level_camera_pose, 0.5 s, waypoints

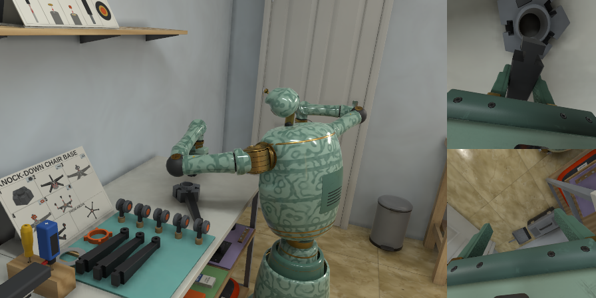R 470 631 2006, 0 100 1, -69 1 -73, 110. L -90 681 1644, 0 100 -3, -94 1 35, 36. Base. Camera 791, 2 32 95, 100 -7 0
R618658752500600501431501427110 L477670661500600497406501535036 B500500500

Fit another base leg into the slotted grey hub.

L478679666500600499406500535026
